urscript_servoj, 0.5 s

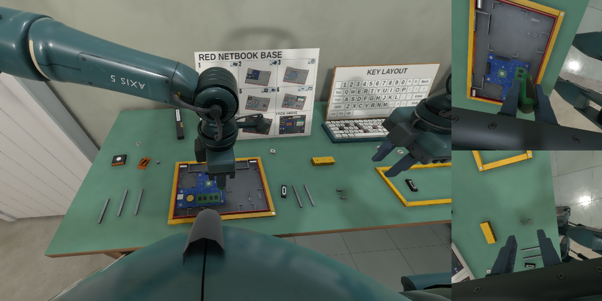R joints 83 91 -75 124 -86 96 -57, 325 -393 975, 0 0 -100, -100 0 0, 34. L joints 110 12 -106 112 -76 72 6, 337 -14 954, 0 -1 -100, -100 -2 0, 22. Torso joints 372. Base. Head -5 48. Camera 108 -7 1299, 67 -6 -74, -9 -100 0
servoj([1.4401, 1.5921, -1.3143, 2.1661, -1.4993, 1.6702, -0.9966]) # right
rq_move(176) # right
servoj([1.9150, 0.2128, -1.8464, 1.9480, -1.3207, 1.2644, 0.1013]) # left
rq_move(203) # left
set_torso([0.372])
set_base([0.000, 0.000, 0.0000])
set_head([-0.0852, 0.8369])

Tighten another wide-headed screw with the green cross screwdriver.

servoj([1.4399, 1.5911, -1.3144, 2.1652, -1.4995, 1.6704, -0.9965]) # right
servoj([1.9042, 0.2156, -1.8434, 1.9478, -1.3296, 1.2671, -0.0192]) # left
rq_move(255) # left
